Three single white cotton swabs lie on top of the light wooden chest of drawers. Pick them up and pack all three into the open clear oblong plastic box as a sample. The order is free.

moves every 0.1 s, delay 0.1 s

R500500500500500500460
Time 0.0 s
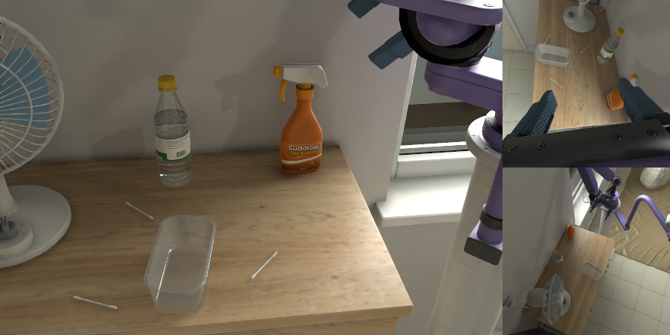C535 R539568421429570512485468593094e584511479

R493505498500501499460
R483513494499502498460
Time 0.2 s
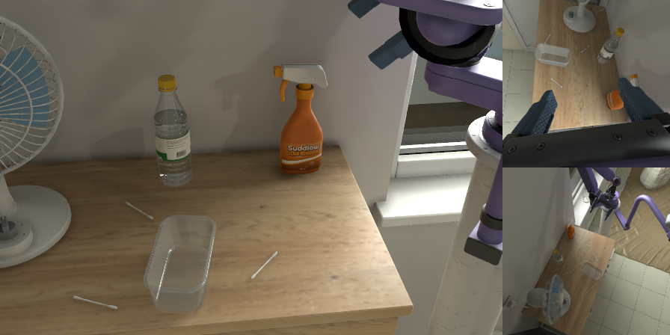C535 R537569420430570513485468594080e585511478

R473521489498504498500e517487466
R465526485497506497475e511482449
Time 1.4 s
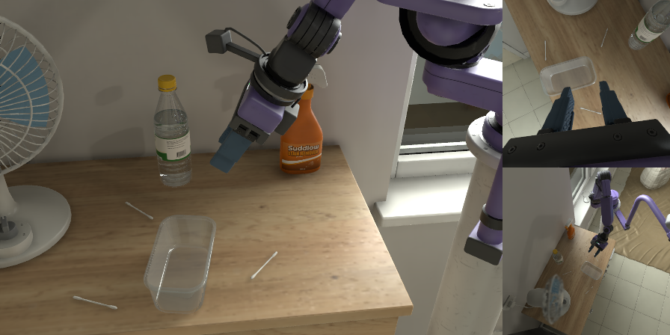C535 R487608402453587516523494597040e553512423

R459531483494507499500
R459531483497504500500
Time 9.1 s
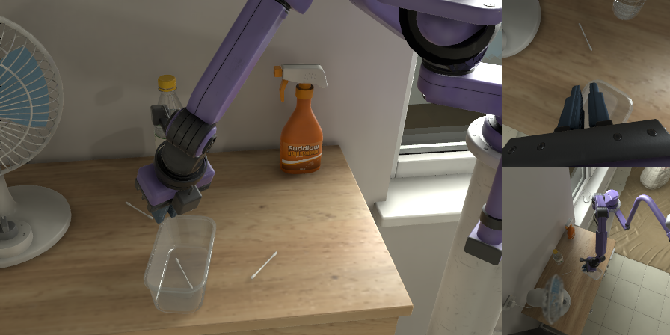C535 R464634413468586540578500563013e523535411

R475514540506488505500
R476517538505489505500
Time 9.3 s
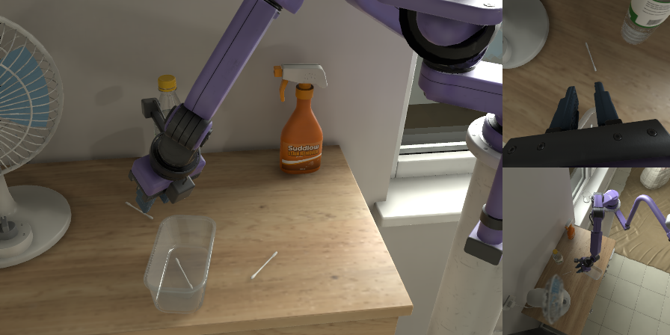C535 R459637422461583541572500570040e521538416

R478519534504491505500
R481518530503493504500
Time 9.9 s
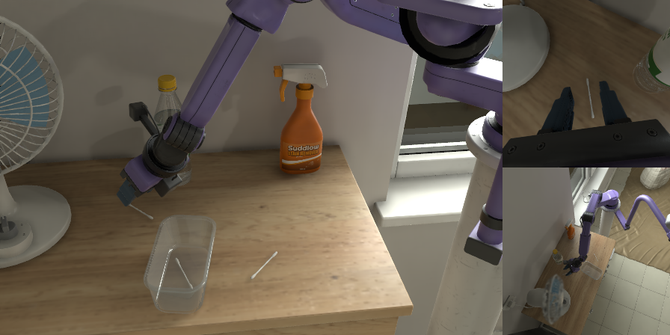C535 R449646437451578540563500578040e516548426

hold
R500508500500500500484
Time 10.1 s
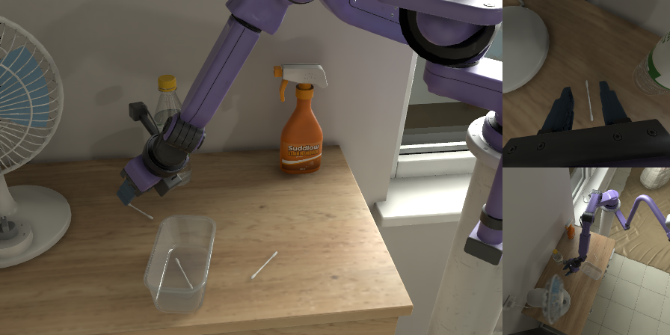C535 R449646437451578540563500578040e516548426

R499515500
R499515500
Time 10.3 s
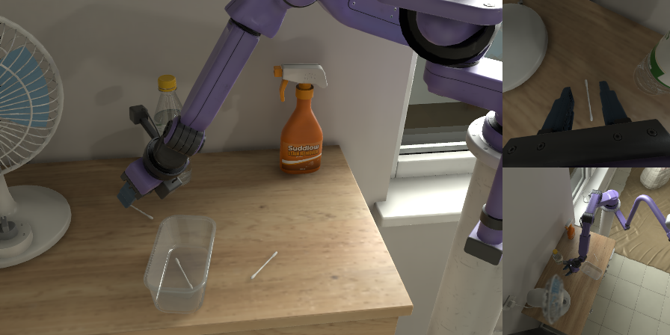C535 R449650437451578540563500578025e515551426

R500513501
R500511501
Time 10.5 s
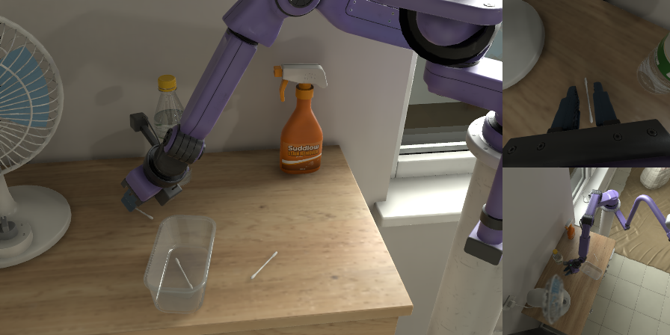C535 R449652437451578540563500578024e515553426

R500507500
R500504499
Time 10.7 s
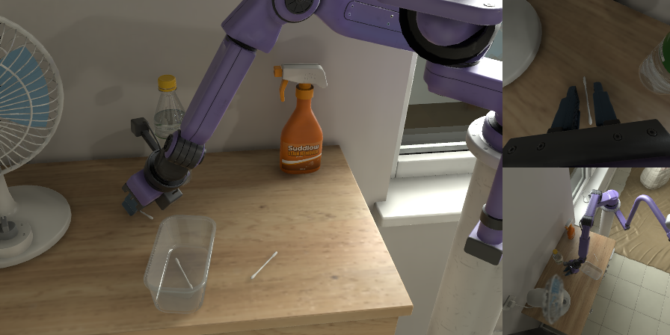C535 R449654437451578540563500578024e514554426

hold
hold
R500501500500500500476
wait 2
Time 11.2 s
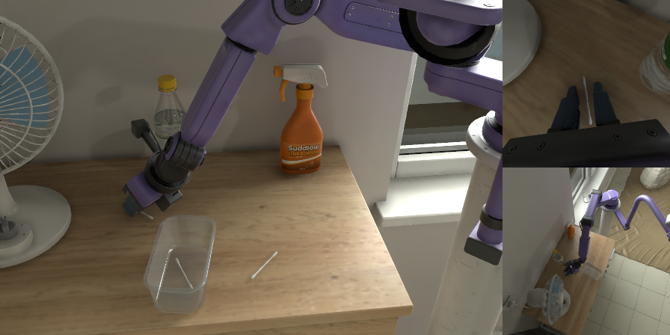C535 R449654437451577540563500578024e514555426

hold
R500501500
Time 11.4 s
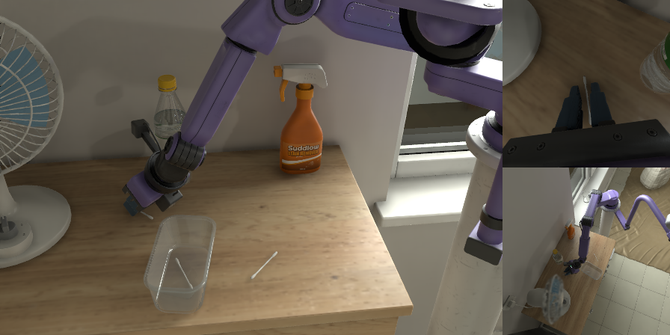C535 R449654437451577540563500578001e514555426

hold
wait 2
R501494499499496499500
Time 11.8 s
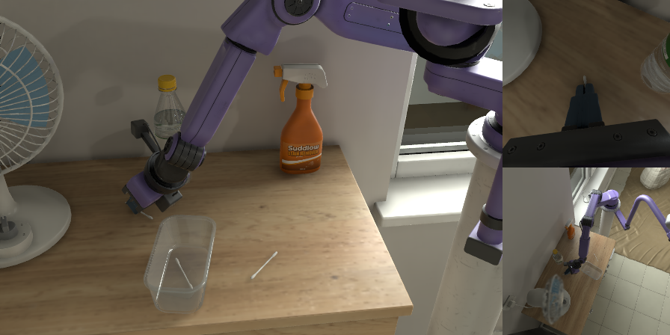C535 R449654437451577540563500578001e514555426

R501487498499491498500
R502482494499486498500
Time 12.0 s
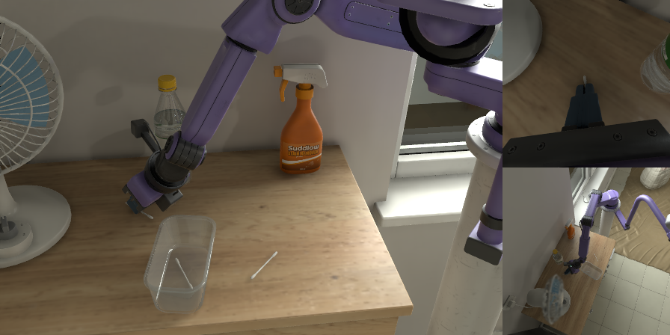C535 R449652437450578537559500580001e516551427

R503482490498483498500
R504484489499482498500
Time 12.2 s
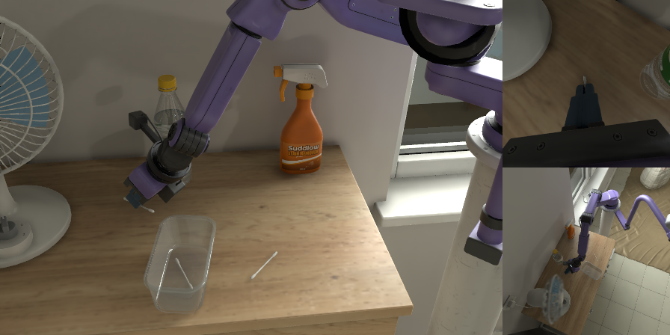C535 R450648435447579530549500587001e518547429

R505486488499482498500
R505488488499483497500
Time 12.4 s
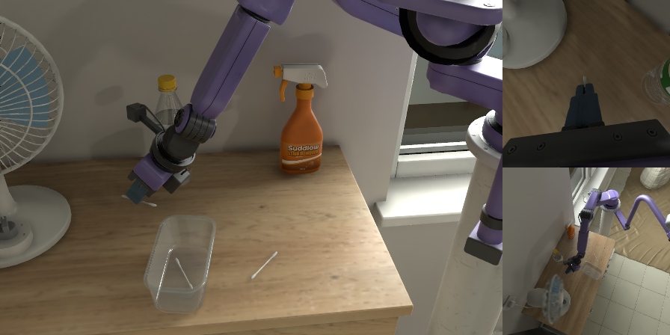C535 R451644433445580522537500593001e521543431

R505489488499483498500
R505490489500482498500
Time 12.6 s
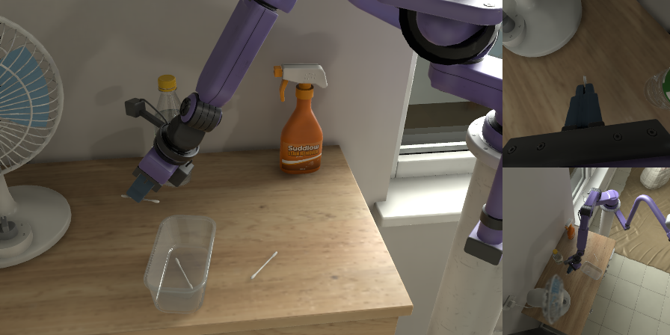C535 R452641429444582512521500598001e523540433

R505490489500482498500
R505491488500483499500
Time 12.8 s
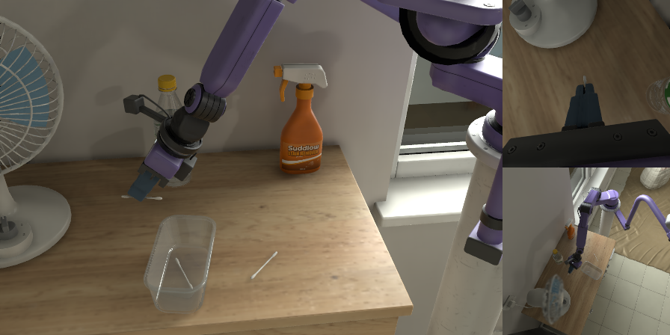C535 R453640427444582506510500599001e524538434

R505491488500483499500
R505492489500482499500
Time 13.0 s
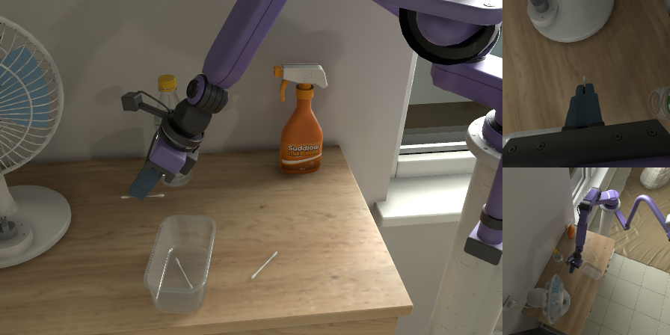C535 R454637424444583499497499600001e526536436

R505492489500482499500
R505492488500482499500
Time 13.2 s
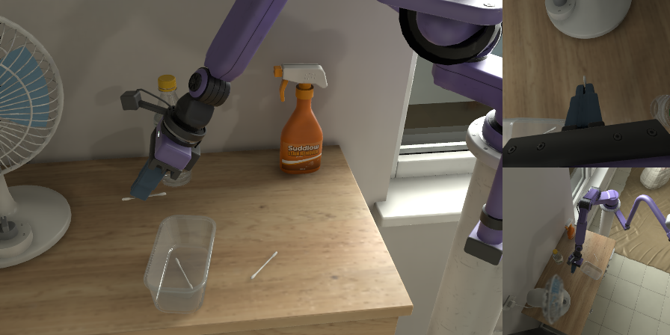C535 R456635421446583489479500598001e528535437

R506493488500482499500
R506493488499482500500
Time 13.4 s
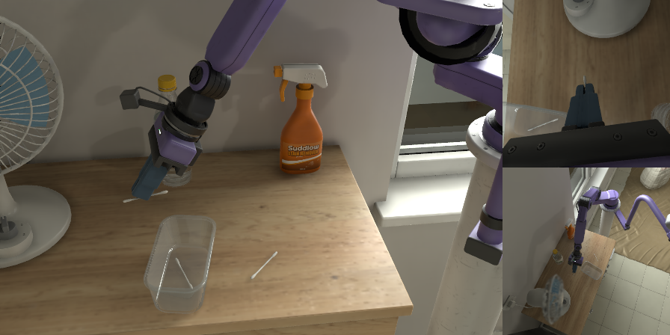C535 R457634419448584483469500595001e529534438

R506494488500483500500
R507496487500483499500
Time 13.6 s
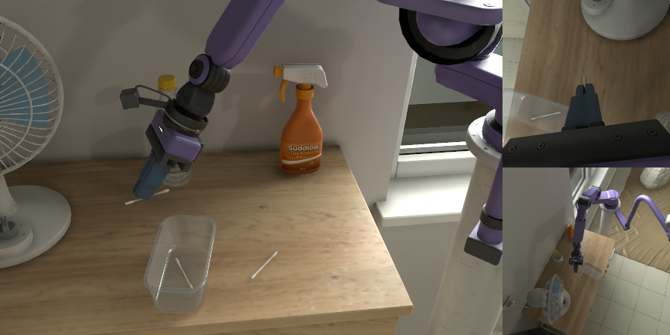C535 R458632417451584476456500590001e530534440

R507496486500482499500
R507497487500482500500
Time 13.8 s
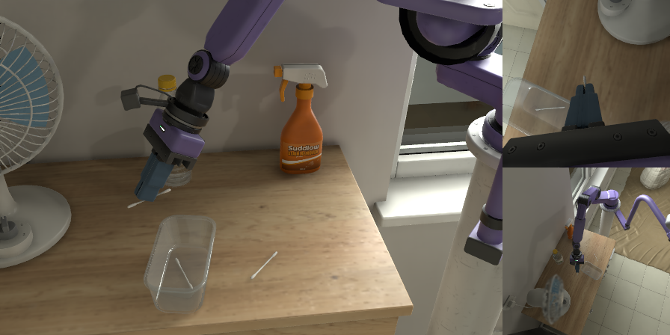C535 R460631413455584470444500583001e530534440

R508499487500482500500
R508500486500482500500
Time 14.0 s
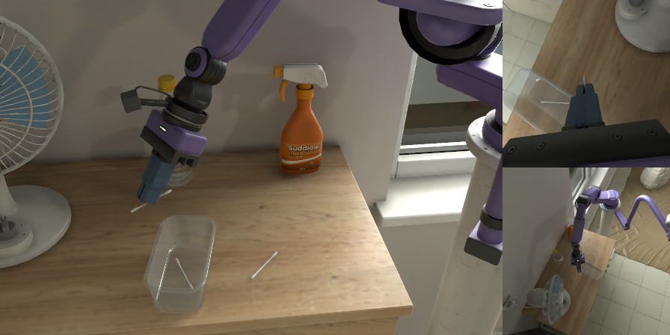C535 R461631411460584464433500575001e530534440

R508500486500482500500
R508500486500483500500
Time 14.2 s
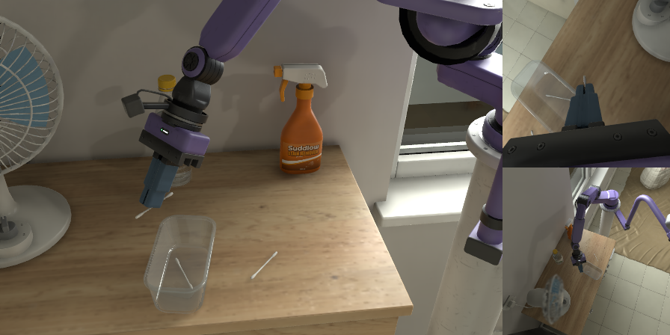C535 R463631407465584459423500564001e529535440

R508501485500483500500
R509503485500482500500
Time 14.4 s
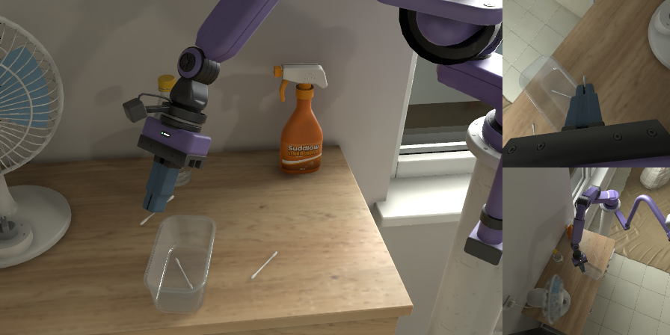C535 R465631404471584455416500554001e528536440

R510503485499482500500
R510503484499482500500
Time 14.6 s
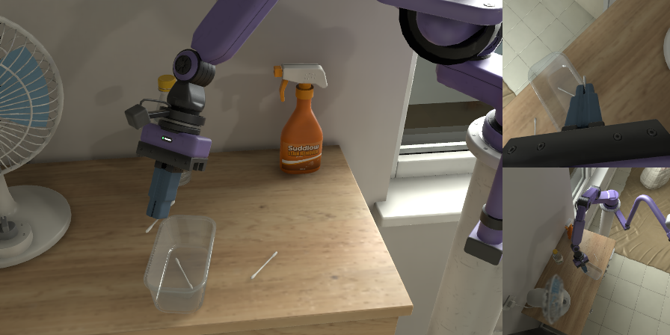C535 R467632401478584451409500541001e527537439

R510505483500483500500
R510505483500484500500
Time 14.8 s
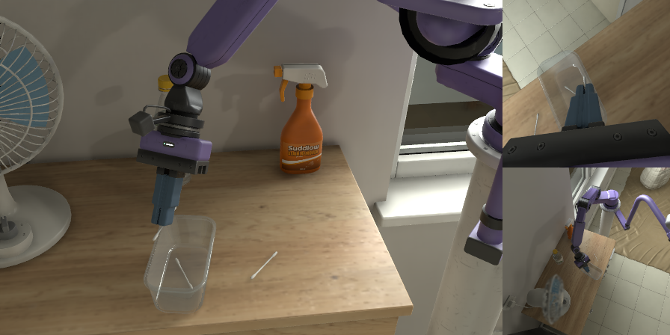C535 R470633396486584448403500525001e526539437

R510505484500486500500
R508504487500490500500
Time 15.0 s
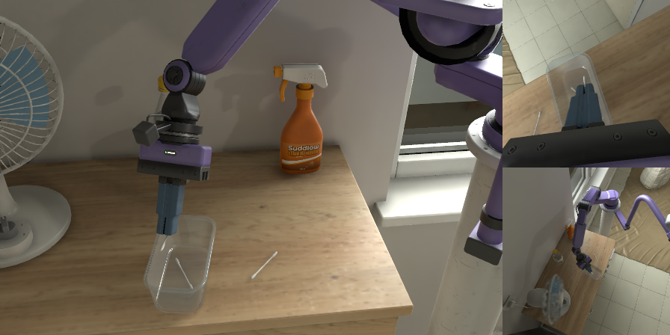C535 R472634393491584446401500516001e525540435

R506503490500493500500
R503501494500496500500
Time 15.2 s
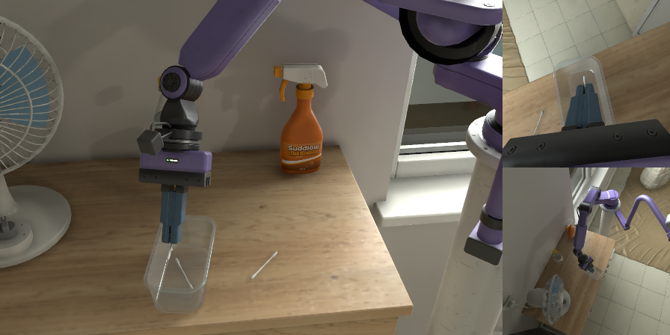C535 R473634391495584446400500509001e524541434

hold
hold
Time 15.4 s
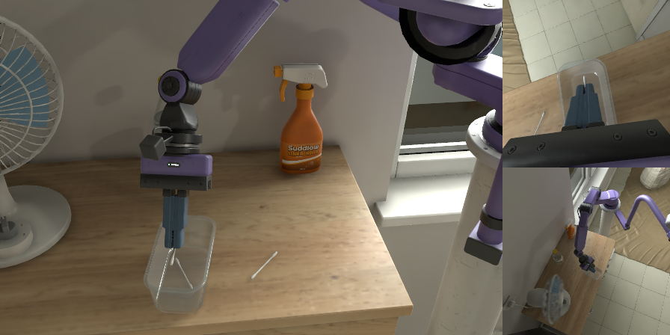C535 R474635390496584446400500507001e524541434

hold
hold
R500509500
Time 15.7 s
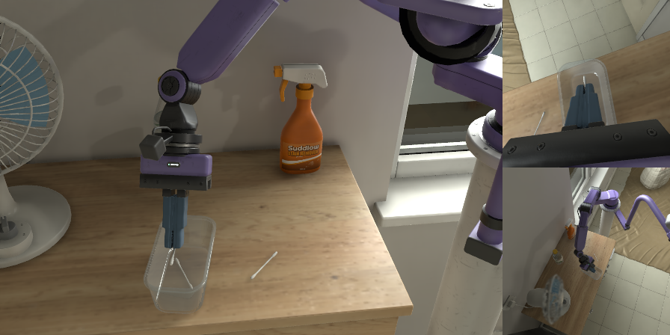C535 R474635390496584446400500507001e524541434

R500519500
R500526500
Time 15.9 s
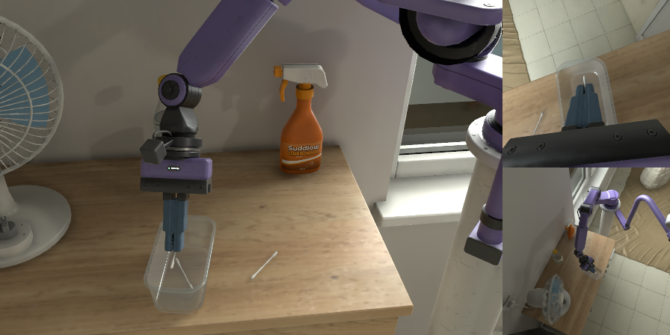C535 R474639390496584446400500507001e523544433

R500528500
R500524500
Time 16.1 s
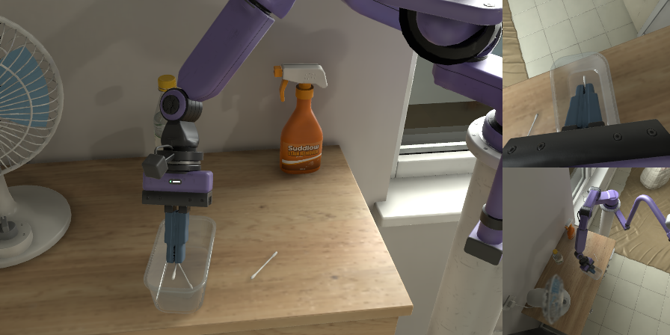C535 R474645390496584446400500507001e521548433

R500518500
R500513500
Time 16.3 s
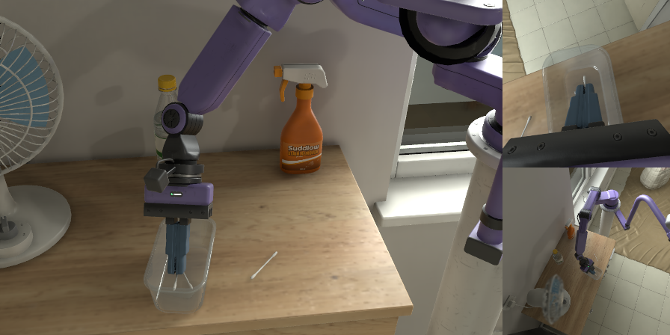C535 R474650390496584446400500507001e520551432

R500509501500500500512
R500505501
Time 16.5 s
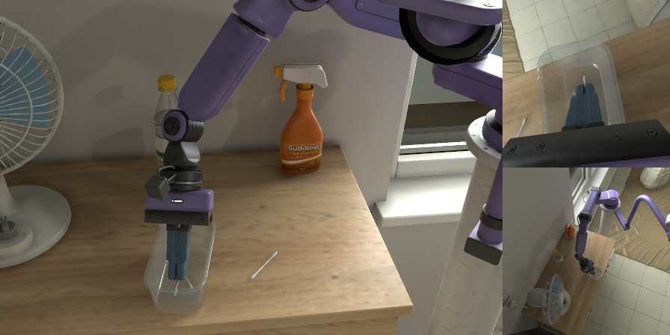C535 R474652390496584446400500507001e519553432

hold
hold
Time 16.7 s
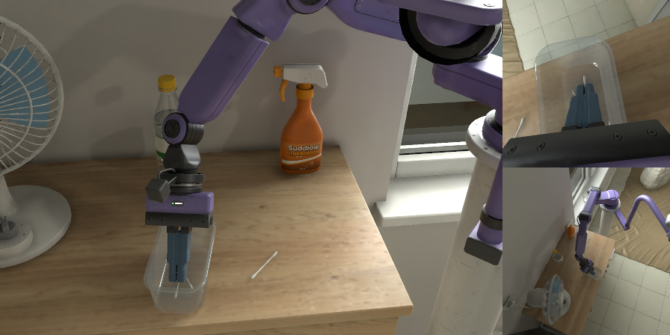C535 R474652390496584446400500507013e519553432

R500500500
hold
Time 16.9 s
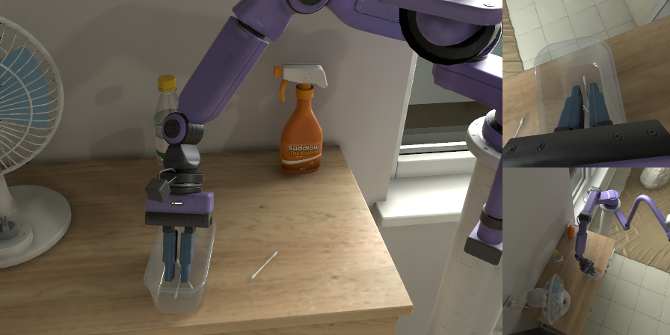C535 R474652390496584446400500507013e519553432

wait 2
R500488500499502500500
R500475500499505500500
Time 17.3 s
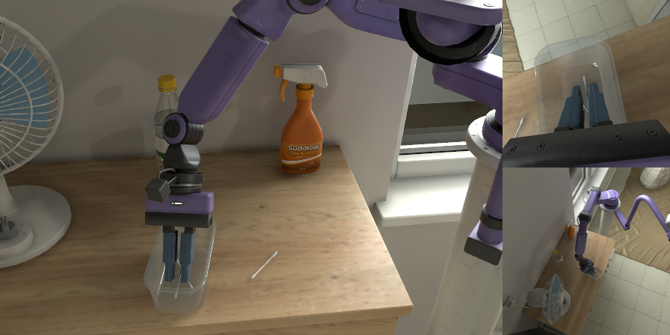C535 R474650390495584445400500508013e520552433

R502465501499508500500
R507461502498510500500
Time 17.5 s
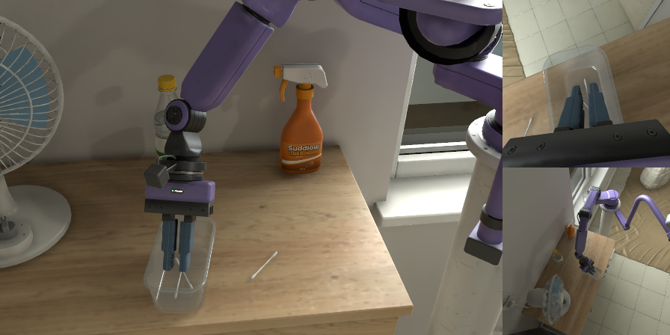C535 R474640390491583445401500516013e523545434

R518466505497513500500
R530477509497514501527
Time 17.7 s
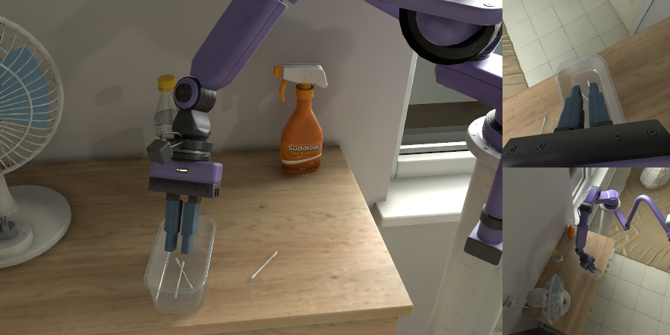C535 R479633392484582444404500527013e529537435

R537490511497514501500
R540501512497514500500
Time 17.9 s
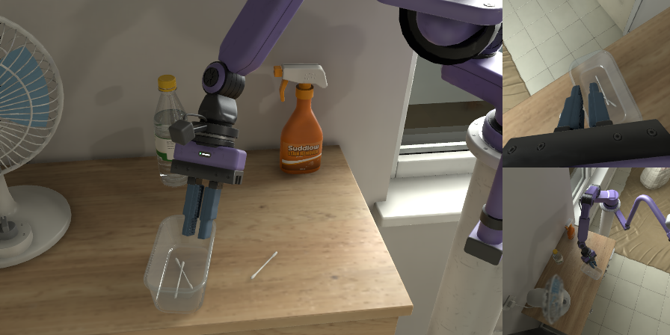C535 R488632394478580445407500537020e537532438

R539511512498514501500
R536518511498514501500
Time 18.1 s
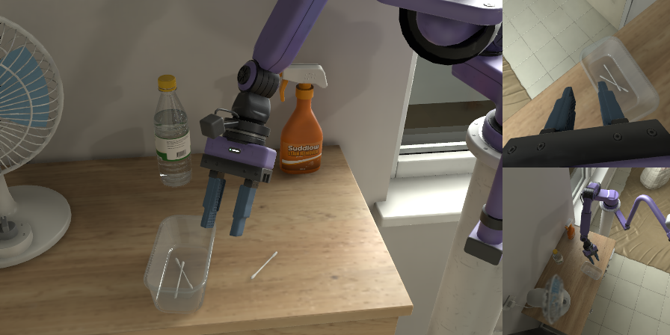C535 R495634397472579446411500545040e545532439

R531522509498511501500
R524524507498508501500e513515497
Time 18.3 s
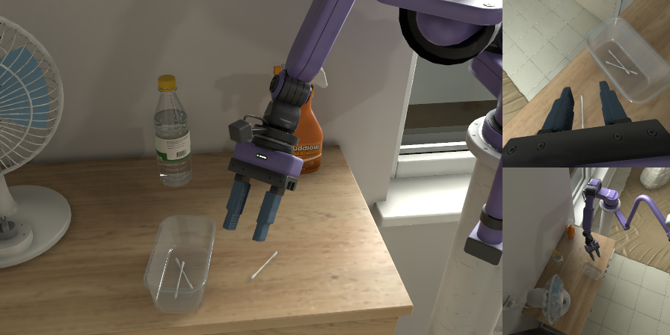C535 R502639399467578448415500553040e551534439

R514521504499506500500e501513496
R505516502500504500500e495510496
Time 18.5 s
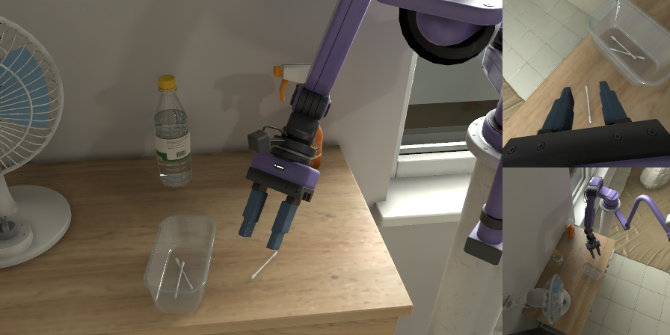C535 R506644400464578449418500558040e552537438

R501509500
hold
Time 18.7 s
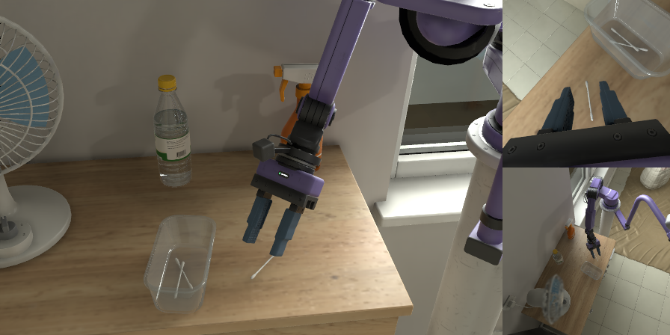C535 R506646400463578449419500558040e551539437

hold
hold
R500507500500500500484
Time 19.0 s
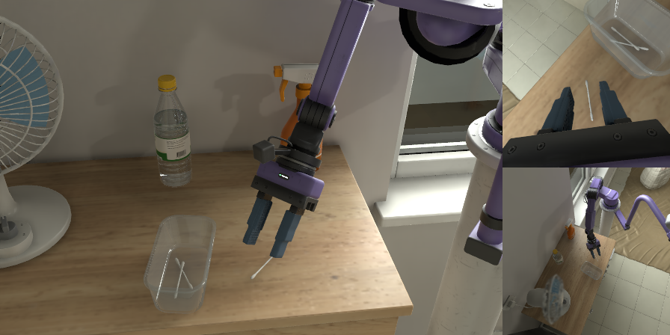C535 R506646400463578449419500558040e551539437

R500515500e489511497
R500516500
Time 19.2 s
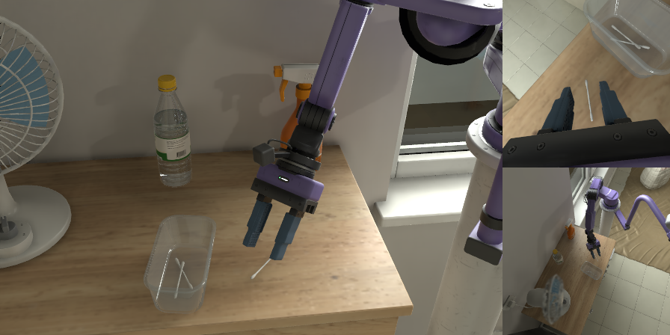C535 R506649400463578449419500558040e548541437

R500513500
R500510500
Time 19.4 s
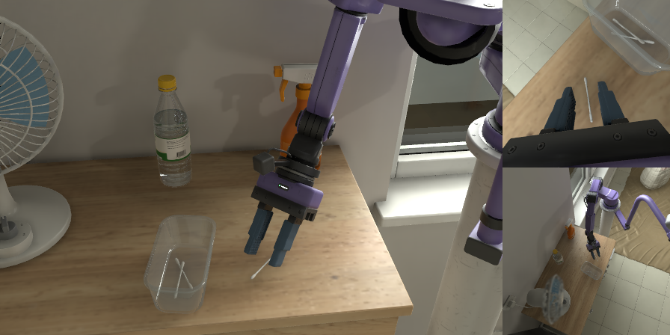C535 R506652400463578449419500558024e547544436

R500508500
R500504500
